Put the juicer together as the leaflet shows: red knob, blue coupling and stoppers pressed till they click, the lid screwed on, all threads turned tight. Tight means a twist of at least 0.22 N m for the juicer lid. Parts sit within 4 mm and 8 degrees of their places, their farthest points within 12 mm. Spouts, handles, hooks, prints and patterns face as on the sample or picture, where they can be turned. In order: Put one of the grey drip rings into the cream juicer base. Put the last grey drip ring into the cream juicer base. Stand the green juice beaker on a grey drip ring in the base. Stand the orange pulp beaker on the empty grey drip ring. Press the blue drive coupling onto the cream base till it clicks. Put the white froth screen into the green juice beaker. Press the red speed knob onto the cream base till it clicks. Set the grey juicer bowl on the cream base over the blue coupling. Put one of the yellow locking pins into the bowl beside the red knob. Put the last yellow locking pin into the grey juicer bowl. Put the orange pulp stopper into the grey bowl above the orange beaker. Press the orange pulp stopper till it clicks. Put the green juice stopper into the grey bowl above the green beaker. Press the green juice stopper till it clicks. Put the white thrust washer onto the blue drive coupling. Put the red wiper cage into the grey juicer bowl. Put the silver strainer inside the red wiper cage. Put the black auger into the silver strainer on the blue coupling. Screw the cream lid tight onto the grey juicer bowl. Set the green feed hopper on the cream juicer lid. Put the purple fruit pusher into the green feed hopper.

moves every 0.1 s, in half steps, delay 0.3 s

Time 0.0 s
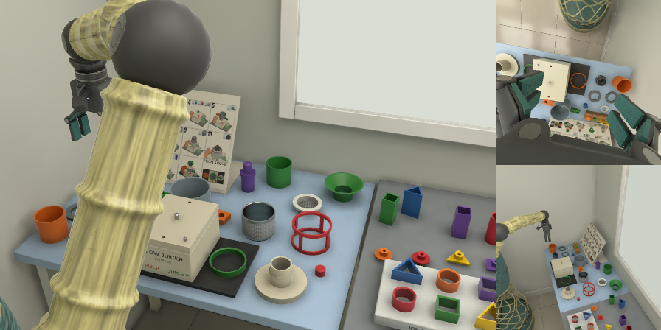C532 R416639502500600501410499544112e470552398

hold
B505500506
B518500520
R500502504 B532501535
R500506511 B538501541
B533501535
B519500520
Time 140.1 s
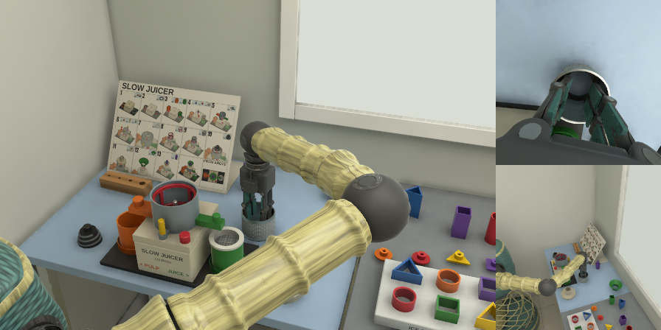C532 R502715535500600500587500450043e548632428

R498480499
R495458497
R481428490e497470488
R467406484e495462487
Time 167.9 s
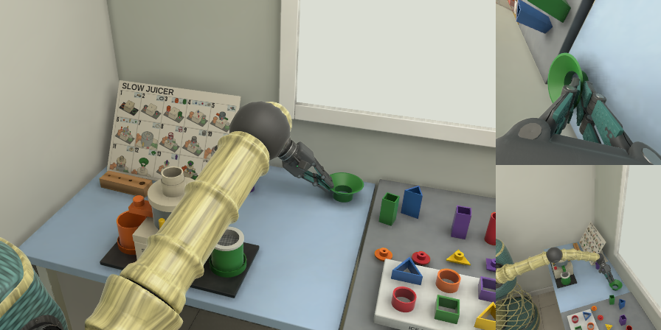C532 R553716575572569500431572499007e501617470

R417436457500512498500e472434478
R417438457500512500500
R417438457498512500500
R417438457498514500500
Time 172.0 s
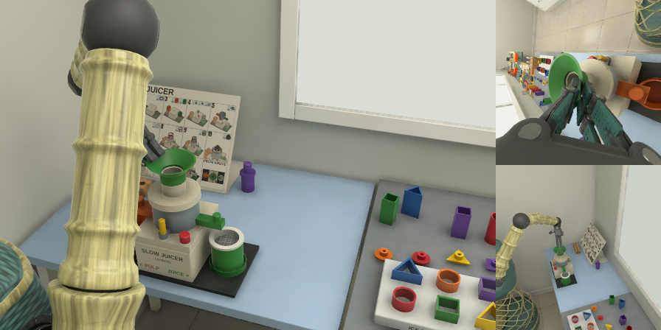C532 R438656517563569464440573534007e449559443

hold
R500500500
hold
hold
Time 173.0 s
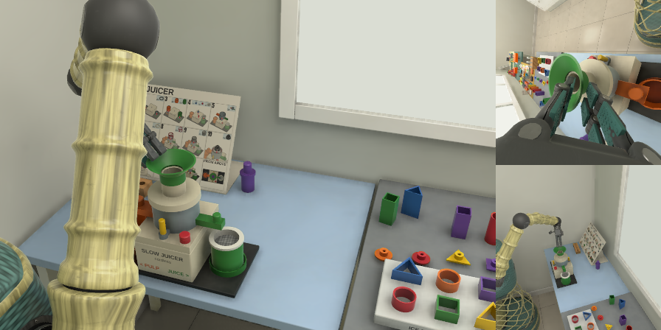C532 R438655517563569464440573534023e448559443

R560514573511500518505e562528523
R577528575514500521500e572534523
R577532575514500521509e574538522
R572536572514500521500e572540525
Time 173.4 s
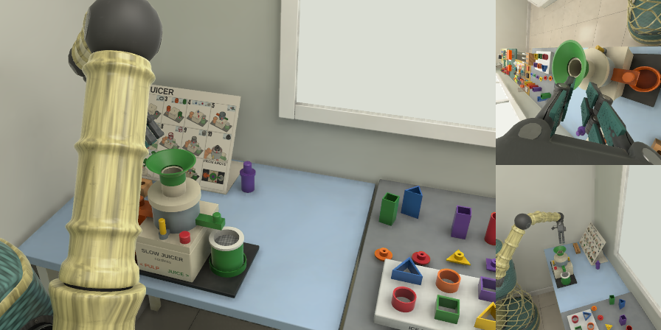C532 R437650528558574466436567537023e451562447

R570542573514498521500e570542525
R572550570514498521500e568548524
R569558567514500521504e566552524
R564562566514500521500e564556525
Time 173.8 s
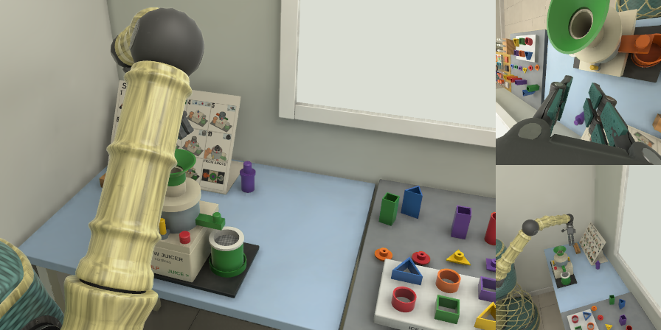C532 R453656544546585473426553542032e466570452

R564564564514498521500e562558523
R563566562514498521500e559562522
R561566563514500521505e557566522
R561566563514500521500e555570523
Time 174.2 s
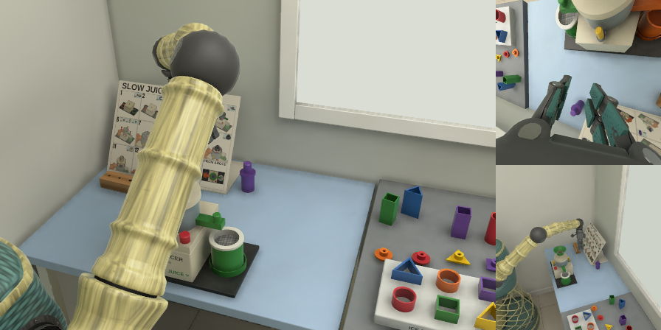C532 R468668559531593481419536546036e480581458

R561568563514500521500e551574522
R561566563514500521500e545578524
R557562560513500519500e540578521
R545550546512500515500
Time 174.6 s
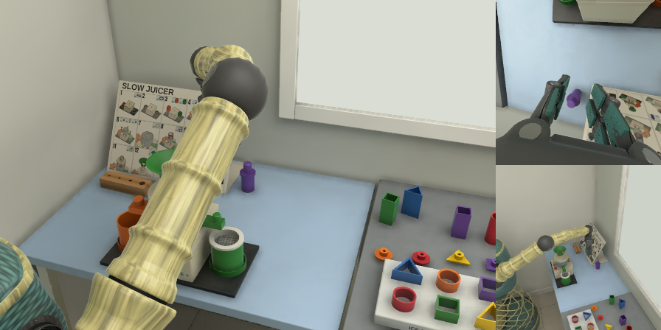C532 R480679571518598489415521548041e491596463

R528534530509500510500
R514514515
hold
hold
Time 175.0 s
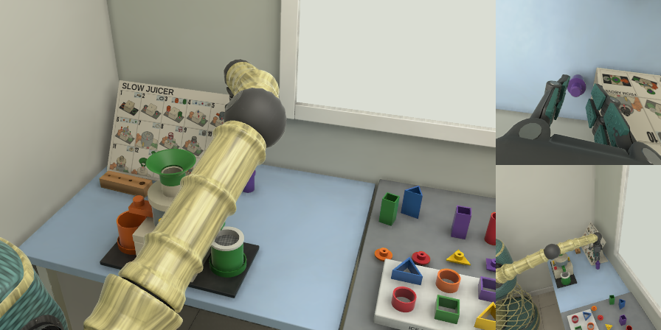C532 R493694585502600498413503550041e499611468

hold
R498520499
R498538499
R498548499
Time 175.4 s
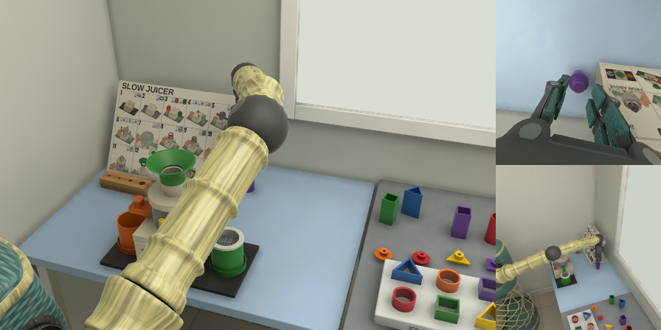C532 R495696587500600500413500550041e500614469

R500542500
R500524500
hold
hold
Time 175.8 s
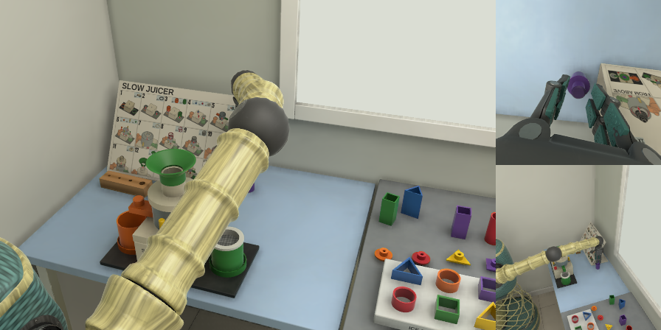C532 R495703586500600500413500550041e501616470

R498498500500500500475
R500500500
hold
hold
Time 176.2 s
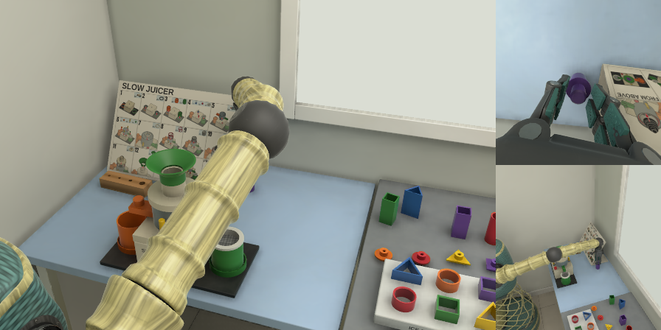C532 R495706586500600500413500550041e501618470

hold
R498500500500500500493
R498500500500500500504
hold
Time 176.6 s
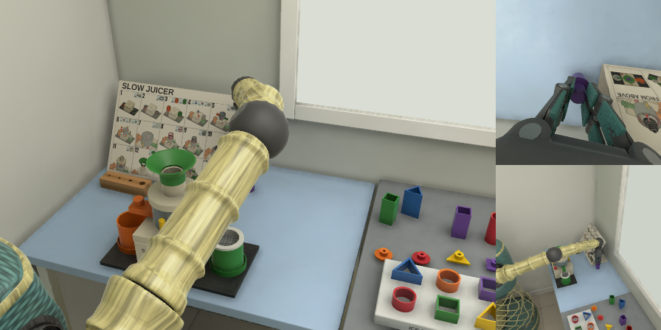C532 R495706586500600500413500550023e501618470

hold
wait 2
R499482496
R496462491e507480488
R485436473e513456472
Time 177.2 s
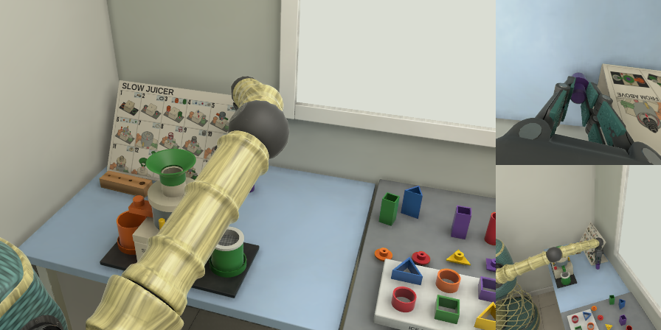C532 R495706587500600500413500550023e500618471

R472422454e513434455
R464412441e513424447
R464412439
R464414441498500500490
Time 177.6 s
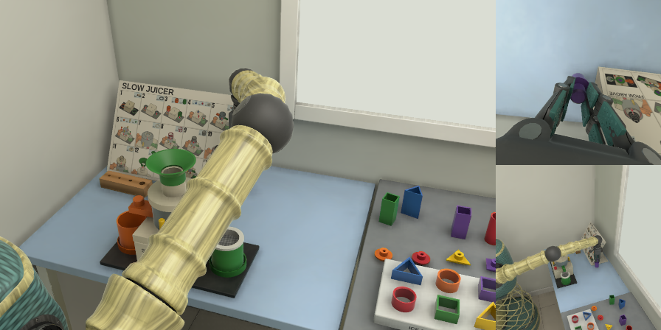C532 R493697583500600500413500550024e502613467

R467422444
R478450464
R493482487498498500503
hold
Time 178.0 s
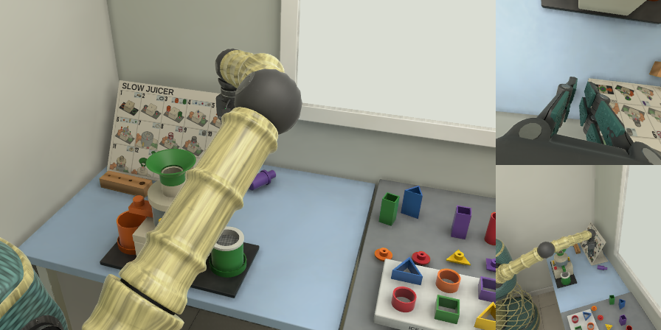C532 R485678570500600501413500550014e504596455

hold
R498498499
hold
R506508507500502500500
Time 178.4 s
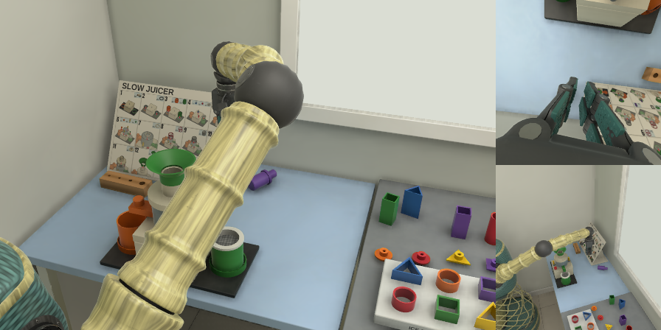C532 R484674567500600500413500549016e504591451

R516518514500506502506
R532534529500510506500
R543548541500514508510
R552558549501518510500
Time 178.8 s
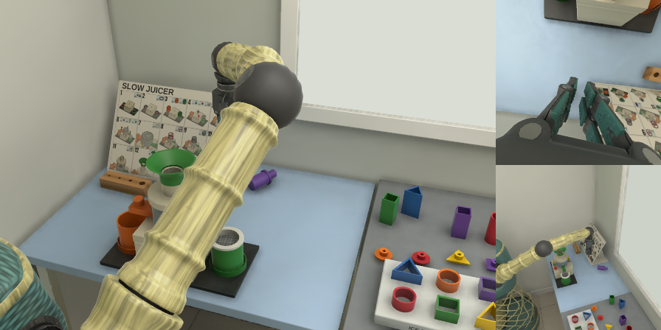C532 R485675568500600500413500550016e504591452

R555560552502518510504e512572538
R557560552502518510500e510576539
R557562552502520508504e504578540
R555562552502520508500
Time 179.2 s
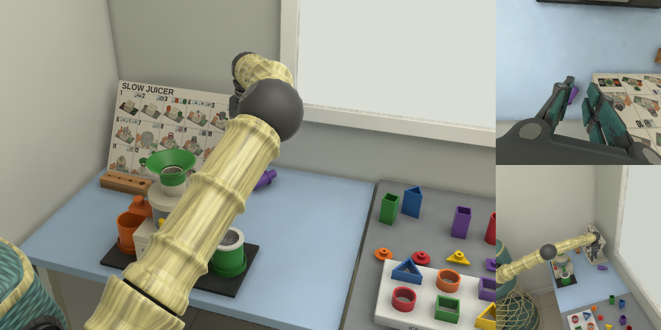C532 R494686577493600500420494559029e506602458

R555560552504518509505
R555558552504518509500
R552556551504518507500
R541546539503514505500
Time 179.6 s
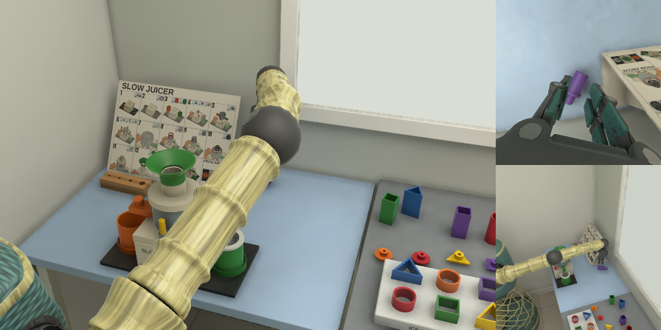C532 R506699588486599502429489570037e506619468

R527530526503510503500
R514512513
R503502505502502500500
hold
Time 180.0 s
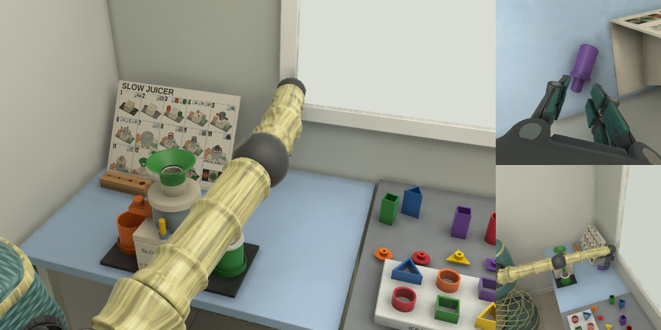C532 R517710597481598506439484577039e502638477

R500498500
hold
R499510502
R499522502500498500500
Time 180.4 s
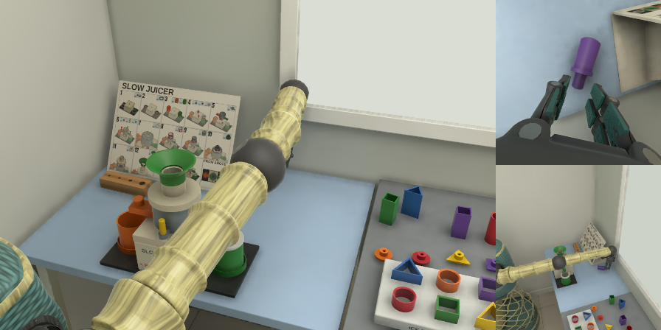C532 R518711598481598507440483578039e500642478

R497534503
R495540503
R492538502
R492530502
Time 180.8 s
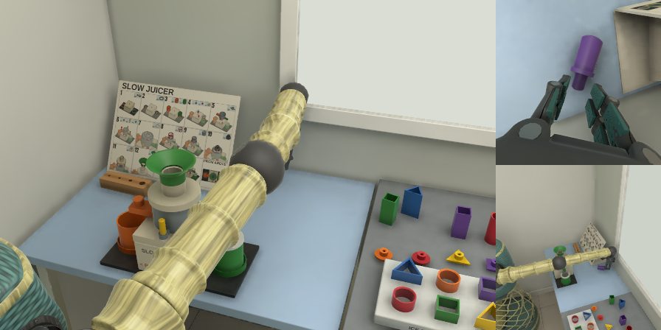C532 R518714599481598507439483578039e500644479

R496516501
hold
hold
R500500500502500500477
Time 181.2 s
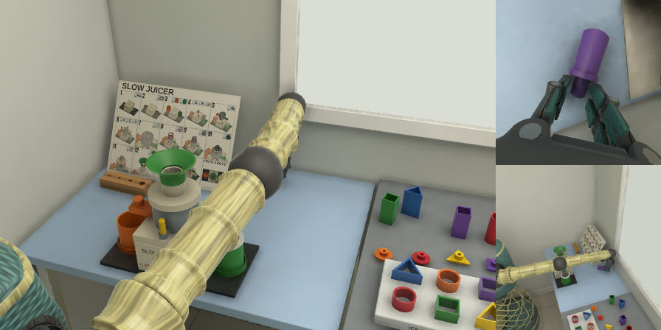C532 R516722599481598506439483578039e499648480

hold
hold
hold
hold
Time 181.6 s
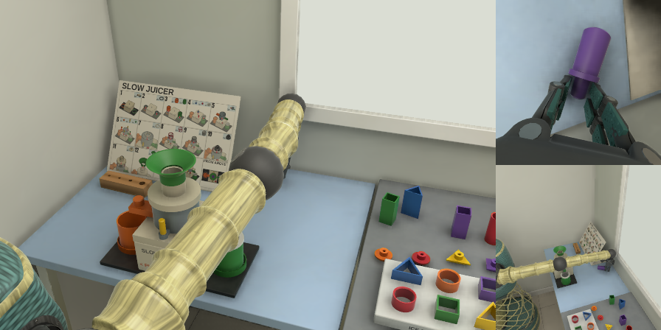C532 R516722599481598507439482577026e499648480

hold
hold
hold
R500496498
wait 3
